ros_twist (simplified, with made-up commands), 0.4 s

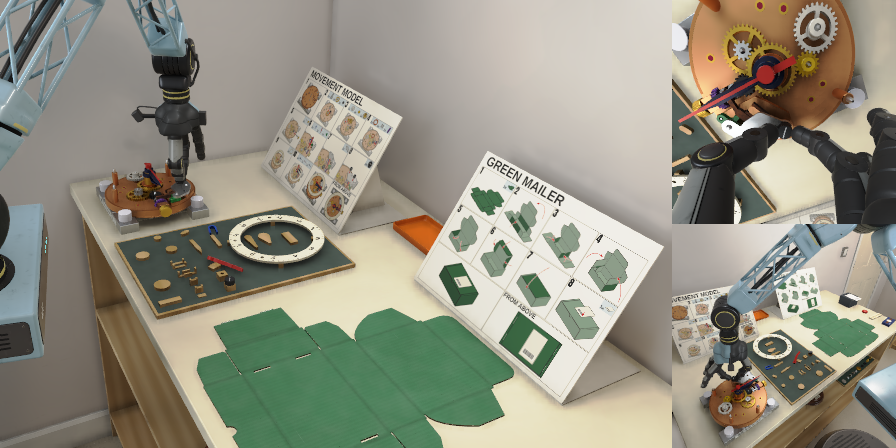R 458 567 86, 0 0 -100, 31 95 0, 14, tips 0 -19 175, 30 104 172, 0 19 178, -30 105 171. Base. Camera 290 -1028 804, 29 83 -47, 95 -31 5

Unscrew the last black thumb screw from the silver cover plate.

twist: {linear: {x: 0.001, y: 0.001, z: 0.000}, angular: {x: 0.00, y: 0.00, z: -0.06}}
gripper: {position: 0.021}
thumb: {thumb_x: 0.000, thumb_y: -0.009, thumb_z: 0.001}
index: {index_x: 0.000, index_y: 0.000, index_z: 0.000}
middle: {middle_x: 0.000, middle_y: 0.008, middle_z: 0.001}
ring: {ring_x: 0.000, ring_y: 0.000, ring_z: 0.000}
cmd_vel: {linear: {x: 0.000, y: 0.000}, angular: {z: 0.000}}
